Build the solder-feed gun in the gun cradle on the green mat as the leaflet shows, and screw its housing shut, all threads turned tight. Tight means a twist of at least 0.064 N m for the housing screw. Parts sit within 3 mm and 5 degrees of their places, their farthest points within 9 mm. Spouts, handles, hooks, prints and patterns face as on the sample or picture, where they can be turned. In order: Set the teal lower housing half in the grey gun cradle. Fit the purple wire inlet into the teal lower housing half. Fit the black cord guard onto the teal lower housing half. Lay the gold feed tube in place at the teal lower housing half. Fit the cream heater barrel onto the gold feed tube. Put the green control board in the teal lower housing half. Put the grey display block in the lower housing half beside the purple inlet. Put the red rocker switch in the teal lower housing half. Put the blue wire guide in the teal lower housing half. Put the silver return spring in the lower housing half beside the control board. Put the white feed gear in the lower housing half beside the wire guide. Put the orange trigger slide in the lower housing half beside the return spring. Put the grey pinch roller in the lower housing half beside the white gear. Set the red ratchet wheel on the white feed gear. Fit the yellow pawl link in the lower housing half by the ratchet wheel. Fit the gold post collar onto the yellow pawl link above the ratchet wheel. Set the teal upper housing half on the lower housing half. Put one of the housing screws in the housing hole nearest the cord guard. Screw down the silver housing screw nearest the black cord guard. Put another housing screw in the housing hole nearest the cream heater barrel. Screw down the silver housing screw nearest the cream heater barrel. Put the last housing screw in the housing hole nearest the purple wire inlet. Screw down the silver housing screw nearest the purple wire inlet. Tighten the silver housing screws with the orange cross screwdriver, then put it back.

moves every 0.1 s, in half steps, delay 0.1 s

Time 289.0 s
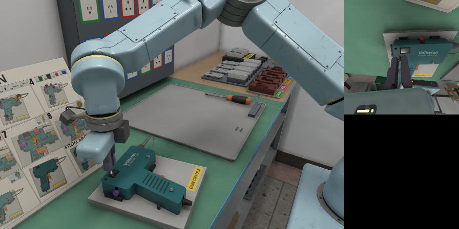C527 R461583346500600501512499599007e528504386

hold
hold
R501502498499500502500
R501504498
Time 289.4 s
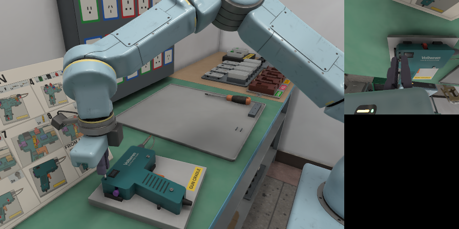C527 R461583345499600501512499599007e528504385

R502504501
R502506501
R500506500
R500506500
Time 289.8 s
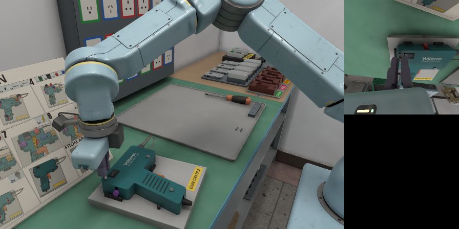C527 R461584346499600501512499599007e527505386

R500504500
R500504500
hold
hold
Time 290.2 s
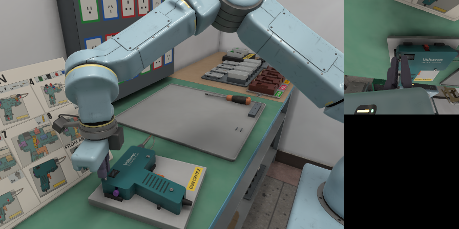C527 R461585346499600501512499599007e527505386

hold
R500506500
R500512500
R501514498
R501512498500504500500
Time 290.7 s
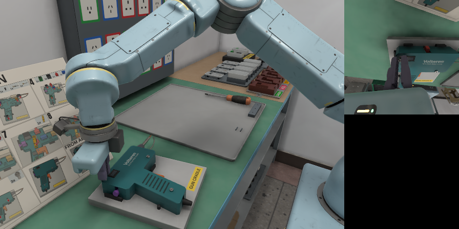C527 R461587345499600501512499599007e527506386

R500508500500520500500
R500504500498540499500
R502500499498570499500e506470469
R502500499500596500500e509446436
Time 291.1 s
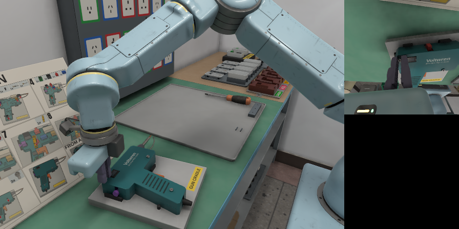C527 R462588345499600500549500587007e527504383

R502500499502606501500
R502498499499608502500
R502498499499606502500
R501500496500604500500
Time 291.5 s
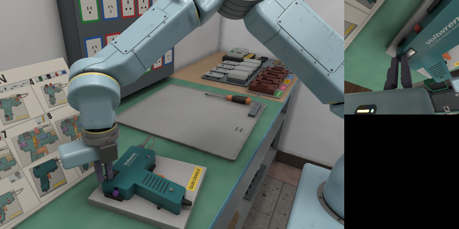C527 R462588345499600500594501534007e528497374

R501500496500604500500
R501500496500610500500
R499500498500612500500
R497500497500612500500
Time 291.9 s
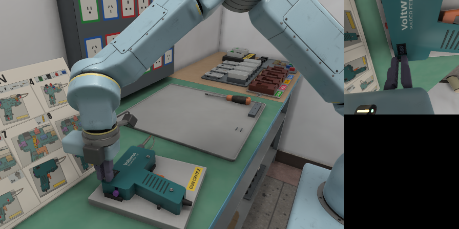C527 R462588344499600500590501456007e528493367

R497498497500608500500
R497498497500610500500
R496500499500612500500
R494500498500612500500
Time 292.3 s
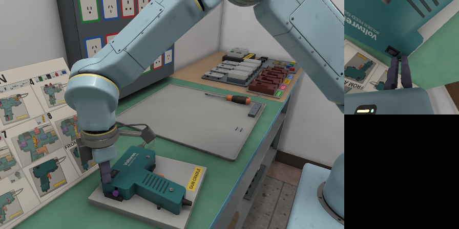C527 R462588343499600500530501405007e528491359

R494500500500610500500
R494498500500610500500
R493498502500610500500
R495498503500610500500e499500473
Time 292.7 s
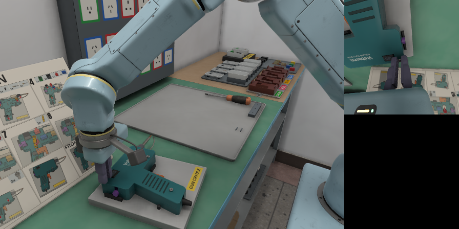C527 R461588343499600500451500413007e528490351

R495500503500612500500
R495500505500612500500
R497500505500610500500
R497500505499610502500
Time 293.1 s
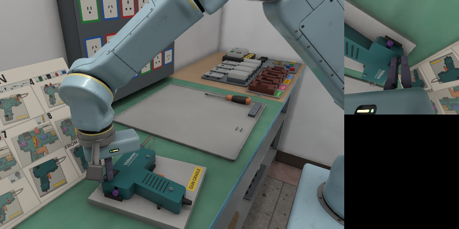C527 R461588344499600500403499477007e528490344

R498500506499610502500
R498500506500610500500
R500500506500610500500
R501500504500610500500
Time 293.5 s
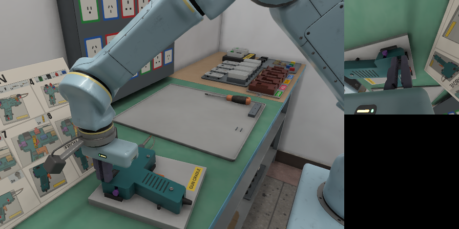C527 R461588344499600500417499556007e527491336

R501500504500610500500
R501500502500608500500
R501500502499588502500
R501500502499562502500
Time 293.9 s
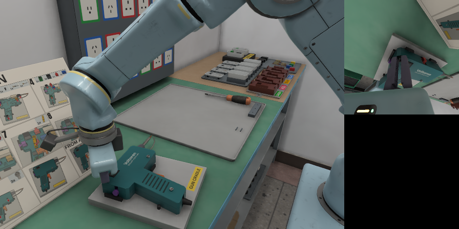C527 R461588345499600500478500598007e527492328

R499500502500536500500e500500494
hold
hold
hold
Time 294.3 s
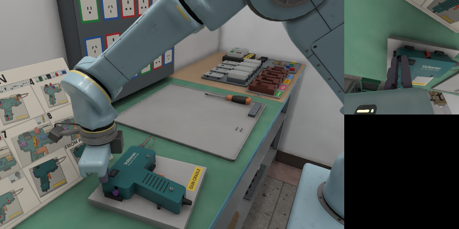C527 R461588345499600500494500600007e527493327

R500500500500500500500
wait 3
R500500500500500500500
hold
hold
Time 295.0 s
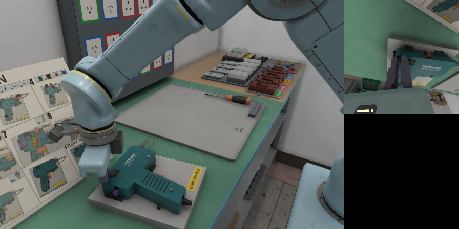C527 R461588345499600500495500600007e527492327

hold
R500500500500500500507
hold
hold
hold
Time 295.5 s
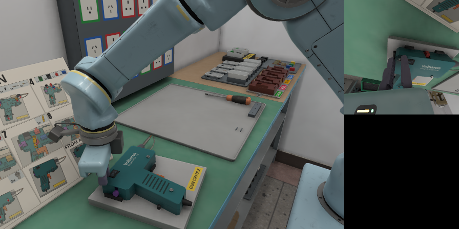C527 R461588345499600500495500600014e527492327

R500500500500494500500
R497498503500456500500
R497496505500414500500
R495496505500392500500
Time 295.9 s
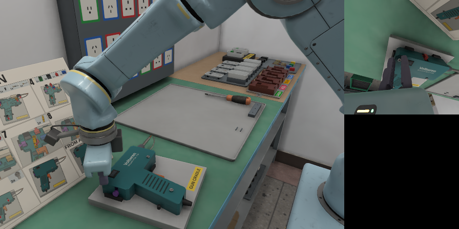C527 R461587346499600500454500589014e527492331

R494498498500386500500
R495500495500384500500
R498500493502384501500
R498500493502384501500
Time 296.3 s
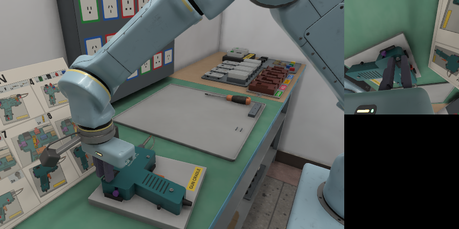C527 R460587345499600501403499523014e527490339

R500500494500382500500
R500500494500384500500
R502500494500384500500
R503500495502384499500
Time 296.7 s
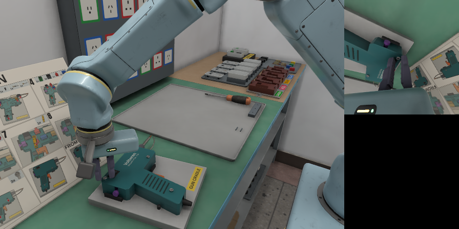C527 R460587343499600500414499448014e528490347

R505500495502386499500
R505500495500384500500
R507500498500386500500
R508500500500384500500
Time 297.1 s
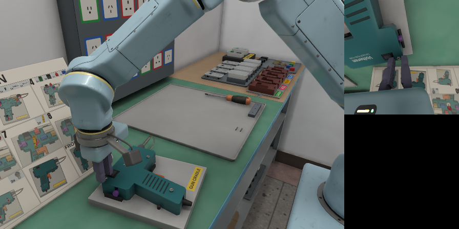C527 R461587343499600501494501400014e528490354

R506500500500386500500
R506502502500384500500
R506500502502388501500
R505500503500390500500
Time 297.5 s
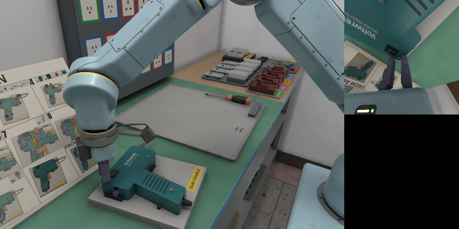C527 R462587343499600501564501423014e529491362

R505500505500390500500e501512542
R502502507500390500500
R502500507500394500500
R500500506500394500500
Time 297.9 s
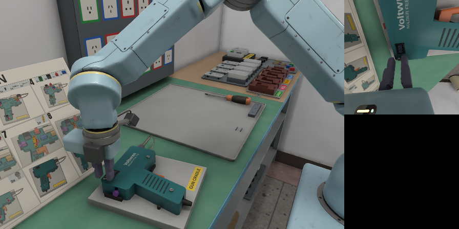C527 R463587345499600501600501502014e529494370

R498500506500396500500
R497500505500394500500
R497500505500396500500e498520532
R497502503500394500500e494538554
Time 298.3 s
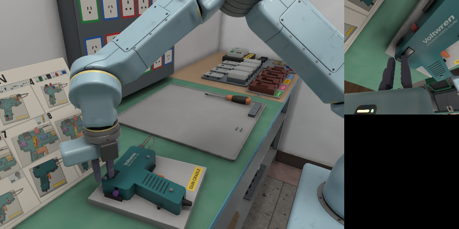C527 R462587346499600501575500566014e528498376

R495502503500394500500e488560576
R493502502500396500500e485574579
R496500501500430500500e491554549
R498500499500472500500
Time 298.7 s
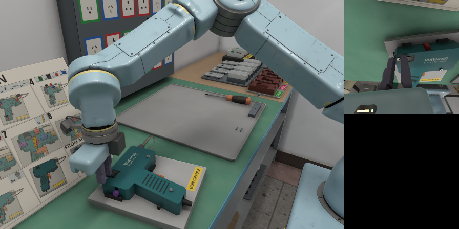C527 R462587346499600500515500599014e526510390

hold
hold
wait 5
R499502498
R497504495500500500486
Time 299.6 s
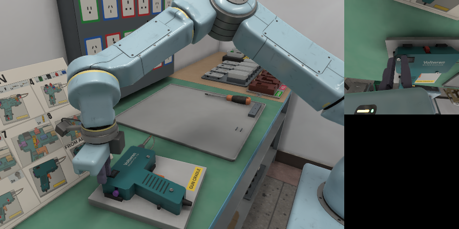C527 R461587346499600501515500599014e526511390

hold
R501500498
hold
hold
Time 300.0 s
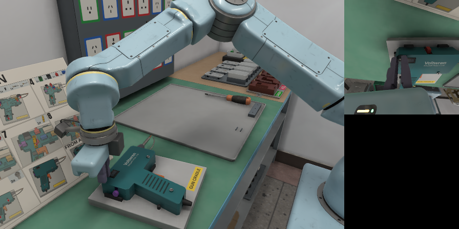C527 R461588345499600501515500599007e526511390

hold
R500500500500502500500
R500500500500518500500
R502502499500542500500
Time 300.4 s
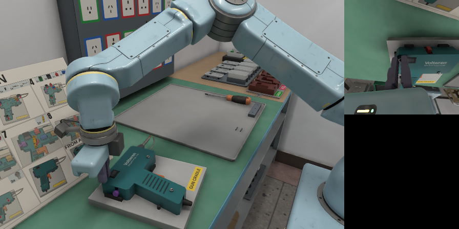C527 R461588345499600501517500599007e526511390

R502502499500570500500e503468472
R503502497500594500500e507444442
R503502497502608501500e509434420
R503502497500612500500e509438411
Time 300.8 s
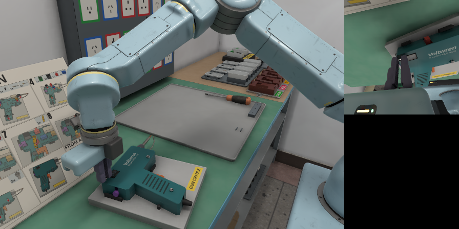C527 R462588345499600501567500574007e527501380

R501502496500612500500
R500502494500608500500
R500502494500610500500
R498502493500612500500
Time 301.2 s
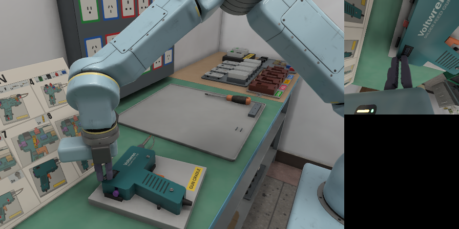C527 R462588344499600501600501491007e528494368

R497502495500612500500
R495502495499612502500
R495502495502612501500
R493502496502614501500
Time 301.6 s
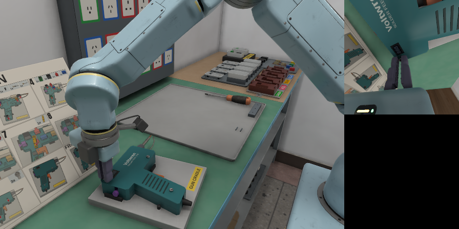C527 R462588344499600501568501427007e528492361

R492502498499612502500
R492502498499610502500
R492502500499614502500
R491502502499612502500
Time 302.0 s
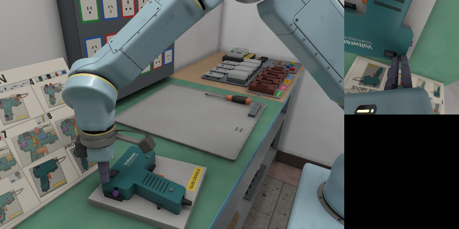C527 R462588343499600501480501402007e528490353

R491502502500610500500
R493502504500612500500
R493502504501612502500
R495502505501612502500
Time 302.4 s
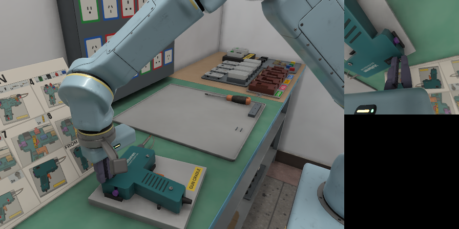C527 R461588343499600501420500440007e528490344

R497502505499612502500
R497502505499612502500
R498502506500610500500
R500502506500614500500
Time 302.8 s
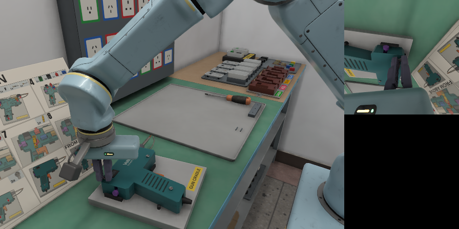C527 R460588344499600501402499519007e527491336

R500502506499612502500
R500502506499610502500
R501500504499590502500
R501500502500562500500
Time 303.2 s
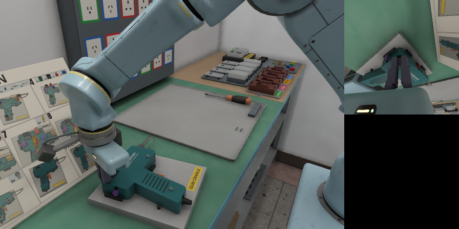C527 R461588344499600501447499585007e527492328

R499500502500534500500
R499502502500512500500
hold
hold
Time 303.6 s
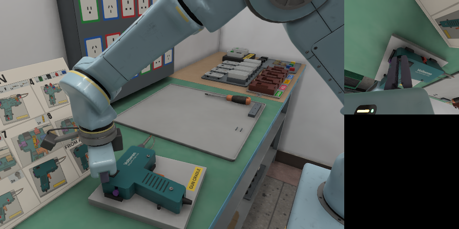C527 R461588345499600501467499594007e527493326

R499500502500498500510
R499500502500498500508
hold
hold
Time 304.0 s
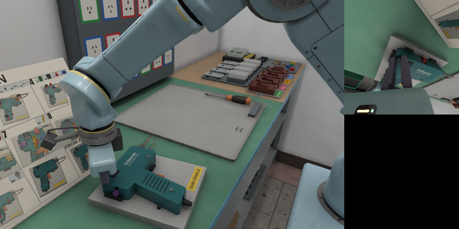C527 R461588345499600501467499594015e527493326

R500502500500498500500
R498500499500464500500e501494521
R496496501500418500500
R494494500500394500500
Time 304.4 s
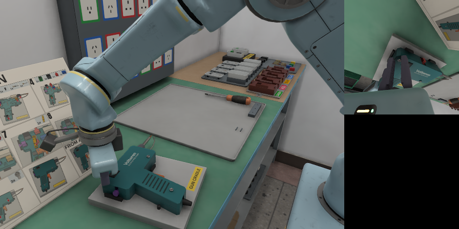C527 R460588345499600501449499586015e527492330

R495498497501390498500
R495500495502390499500
R498500493500388500500
R500500494500390500500
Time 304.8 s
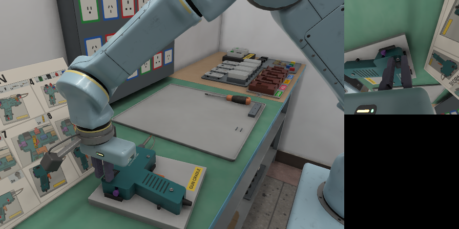C527 R459587344499600501401499511015e527491338

R502500494500392500500
R502500494502392499500
R503500495502388499500
R503500495501388498500
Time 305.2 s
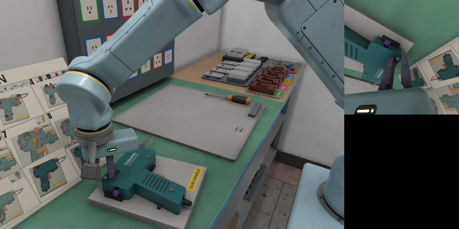C527 R460587343499600501418500443015e528490346

R505500495500390500500
R505502497500390500500
R506500500501392498500
R508500502501392498500
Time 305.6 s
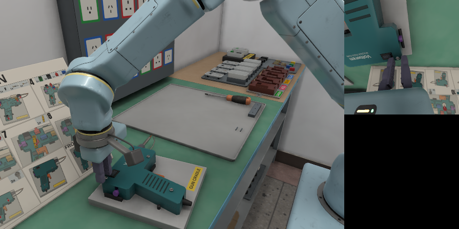C527 R461587343499600501497501400015e528490353

R508500502500392500500
R506500502500390500500
R505500503502390501500
R505500505502388501500
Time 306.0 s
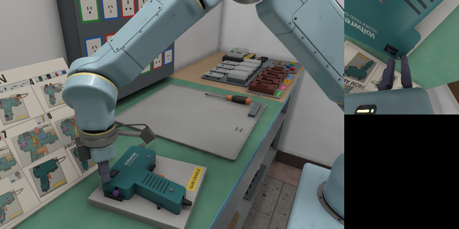C527 R462587343499600501571502430015e529491361

R503500505501390498500
R500502506501390498500
R500500506500388500500
R500500506500392500500
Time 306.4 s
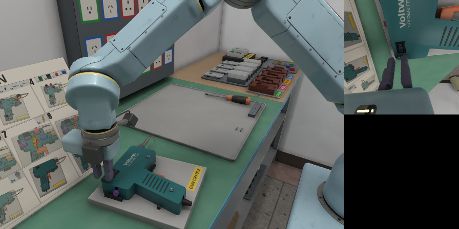C527 R462587344499600502600501495015e529493368

R498500506501394498500
R497500505501394498500
R497500505500394500500
R497502503500394500500e497522534
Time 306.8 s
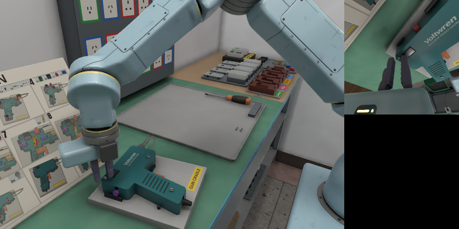C527 R462587346499600502574500568015e528496374

R496502501501394498500e493540552
R494502500501418498500e491542551
R495500503500462500500
hold
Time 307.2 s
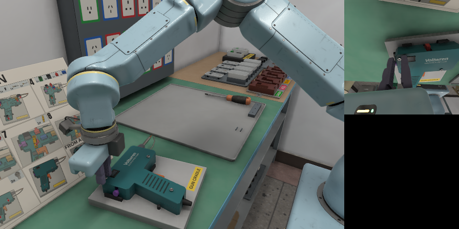C527 R461587346499600501517499598015e527503383

R501500498
hold
hold
R501502498
R501502496500500500485
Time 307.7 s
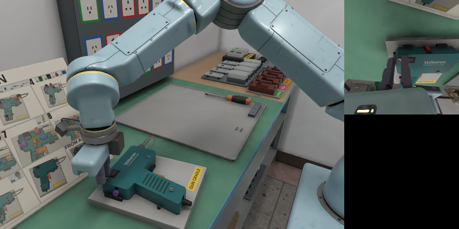C527 R461588346499600502516499599015e527503383

hold
hold
hold
hold
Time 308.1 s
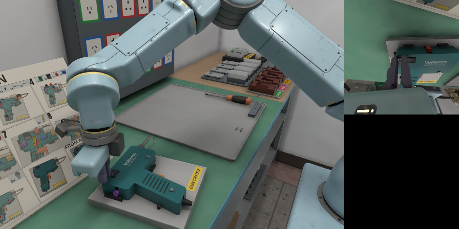C527 R461588345499600502516499599007e527503382

hold
R500500500500504500500
R500500500498520499500
R502500499498540499500
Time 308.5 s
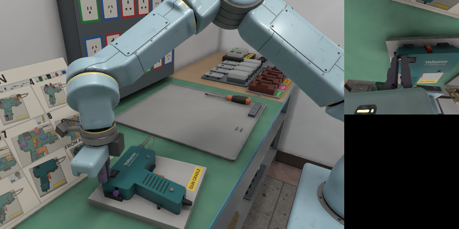C527 R461588345499600501526499597007e527503382

R502502499498570499500e504472462
R503502497500594500500
R503500497500604500500
R503500497500606500500
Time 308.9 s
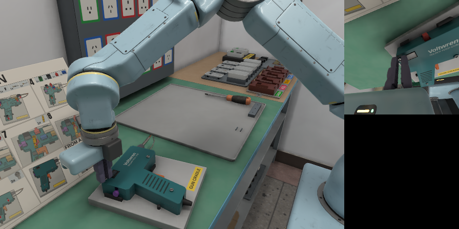C527 R462588345499600500576500565007e528498375

R501500496500606500500
R501500496500608500500
R499500496500608500500
R499500496500608500500
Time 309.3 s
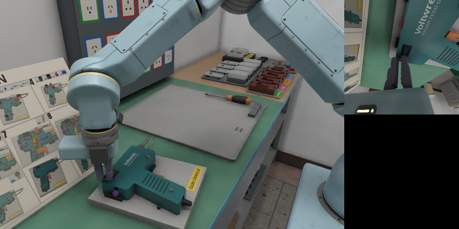C527 R462588344499600500598501481007e528494369

R497500495500610500500
R497500495500610500500
R495500497500612500500
R495500497500610500500
